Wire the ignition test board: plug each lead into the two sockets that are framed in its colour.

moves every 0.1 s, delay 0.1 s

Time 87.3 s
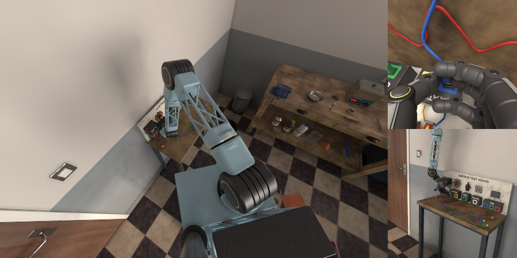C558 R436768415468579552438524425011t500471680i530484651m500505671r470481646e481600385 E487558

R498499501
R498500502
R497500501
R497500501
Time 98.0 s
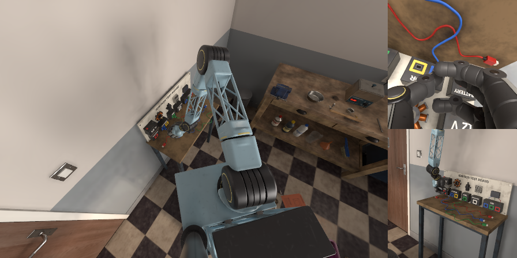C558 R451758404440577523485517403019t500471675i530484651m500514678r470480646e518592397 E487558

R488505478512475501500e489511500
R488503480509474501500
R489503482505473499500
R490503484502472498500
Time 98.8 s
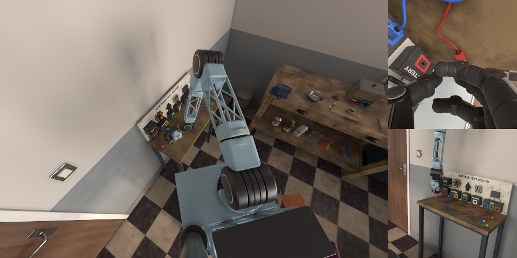C558 R442760389436576488552532421020t500471675i530484651m500514678r470481646e513596396 E487558

R493502491499483498500
R497501494499488498500
R499500496500494499500
hold
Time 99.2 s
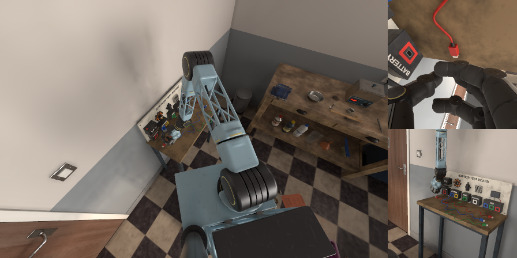C558 R440761385442577474569530434020t500471675i530484651m500514678r470480646e502595393 E487558

hold
hold
hold
hold
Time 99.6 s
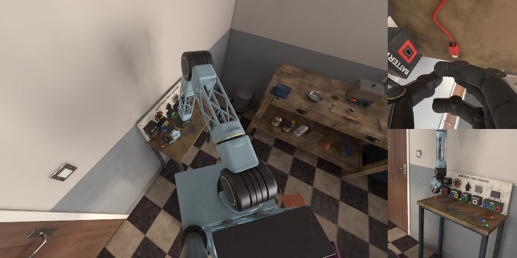C558 R440761385442577474569530434020t500471675i530484651m500514678r470480646e501595392 E487558

R499500500
R498500500
hold
hold
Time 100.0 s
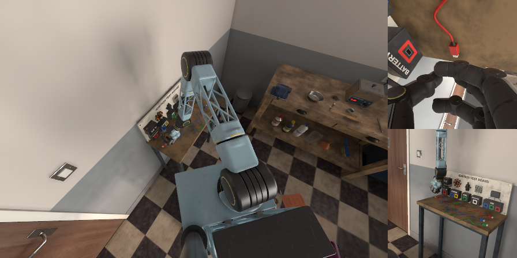C558 R440761385442577474569530434020t500471675i530484651m500514678r470480646e501595392 E487558

hold
Rt500490501i500497494m500492498r500504508
Rt500474500i500492489m500485492r500509510
Ri500492489m500486493r500509510
Rt500482500i500494490m500490494r500508509
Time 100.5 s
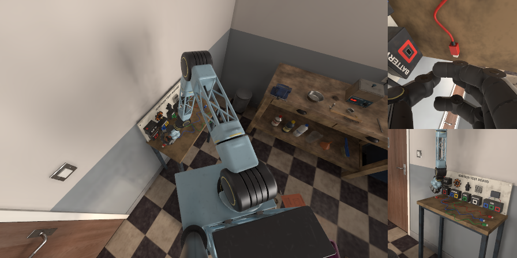C558 R440761385442577474569530434021t500463676i530481646m500508676r470484652e501595392 E487558

Ri500497492m500494495r500505507
Ri500499493r500504506
Ri500499494r500504506
Ri500500494r500504506
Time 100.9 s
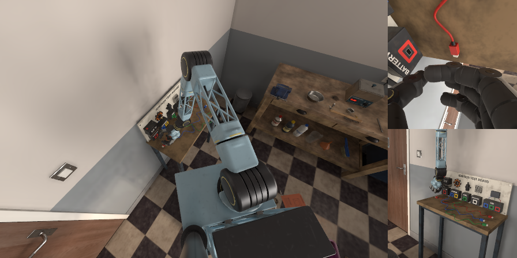C558 R440761385442577474569530434027t500446676i530475635m500497668r470492661e501595392 E487558

Ri500500494r500505506
Ri500500494
hold
hold
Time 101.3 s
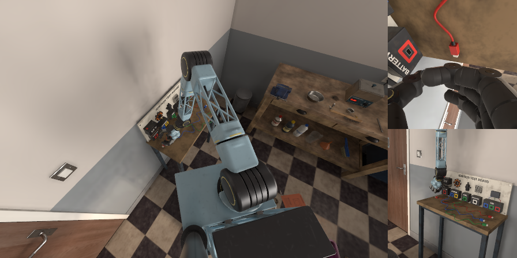C558 R440761385442577474569530434027t500446676i530475626m500496667r470497668e501595392 E487558

hold
hold
R501500500
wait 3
R500505499500499500500
R501512499
R501522499499499500500
R500530500499499500500
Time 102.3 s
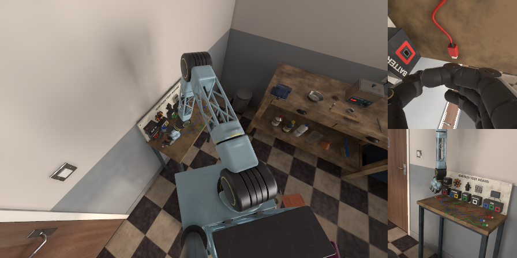C558 R440763385442577474570530435027t500446676i530475626m500496667r470498668e500597393 E487558

R500531500
R500528500500499500500
R501521500
R501516499
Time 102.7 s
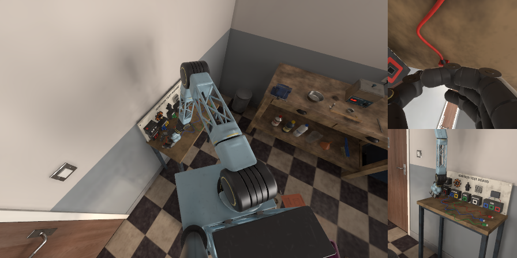C558 R440775385443577472571529436027t500446676i530475626m500496667r470498668e499608394 E487558

R500509500
R500505499
R500502500
hold
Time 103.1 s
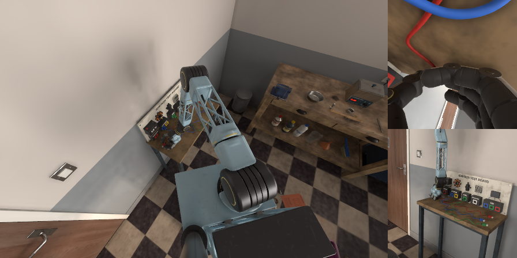C558 R440780384443577472571529436027t500446676i530475626m500496667r470498668e498613394 E487558

hold
hold
Rt500523500
Rt500523501
Rt500523501
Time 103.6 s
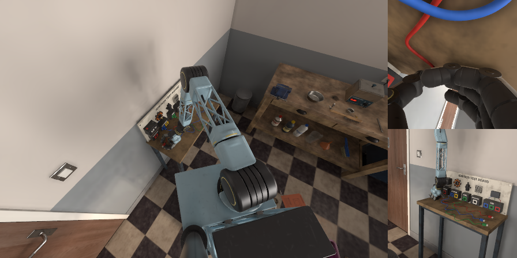C558 R440780385443577472571529436024t500448676i530475626m500496667r470498668e498613395 E487558

Rt500522500
Rt500523499m500497499
Rt500523497m500494497
Rm500488494
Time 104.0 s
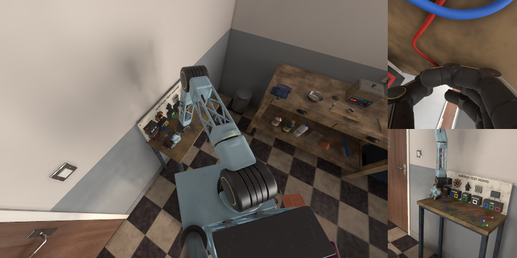C558 R440780385443577472571530436012t500466679i530475626m500501669r470498668e498613395 E487558

Rm500485492
Rm500484491
Rm500484490
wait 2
R501501499
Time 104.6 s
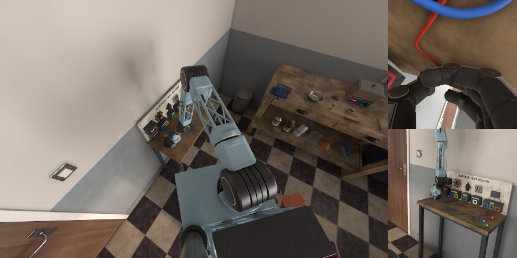C558 R440779385443577472571530436011t500468680i530475626m500503670r470498668e498613395 E487558

R501497499
R502489498500502500500
R504481497500505500500
R505477497500509500500
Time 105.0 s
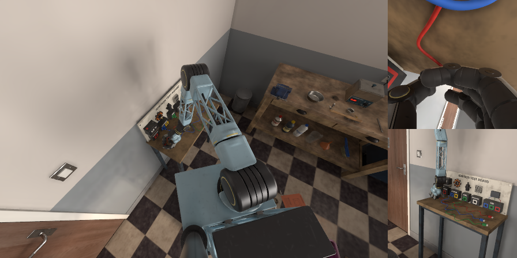C558 R441777384442577473570529434011t500469680i530475626m500504670r470498668e500611395 E487558

R505477497499514500500e532480507
R503483497499517500500e538490509
R501489499498518500500e530495507
R500493498498518500500e500493499
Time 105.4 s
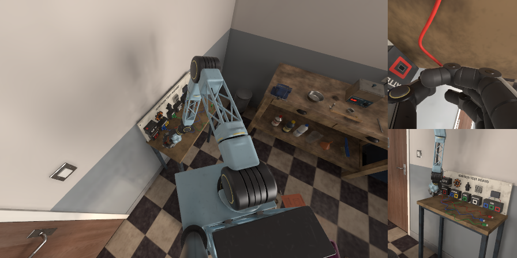C558 R442768384438577485555529422011t500470680i530475626m500504670r470498668e511603397 E487558

R498494499499519500500e473489491
R497495499499521499500e456487485
R497496501499524499500e447489480
R497495501499527499500e452491480
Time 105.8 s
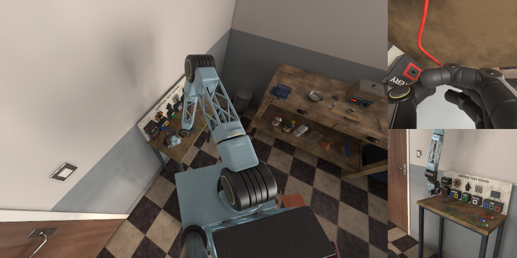C558 R441766383437577500531526409011t500470680i530475626m500504670r470498668e505600395 E487558

R496495501499528499500
R496494501499529499500
R496494501499529499500
R495494500499530499500
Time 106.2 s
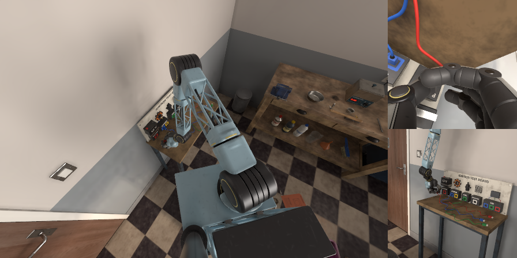C558 R440764384442578523494524403011t500470680i530475626m500504670r470498668e489596388 E487558

R494495500499529499500e469497482
R493496501499528500500e472498483
R490500504499526500500e472500483
R484505507499522499500e473504483
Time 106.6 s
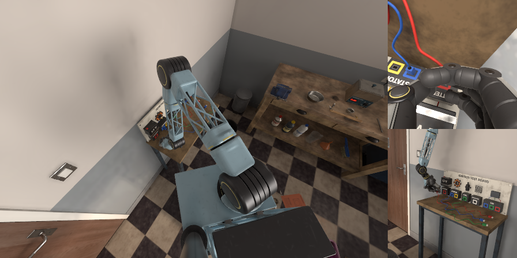C558 R438762385455579541457522412011t500470680i530475626m500504670r470498668e478595381 E487558

R480509509500518499500e475508485
R478512510500514500500e478511487
R482511509500510500500e483511490
R487508507500506500500
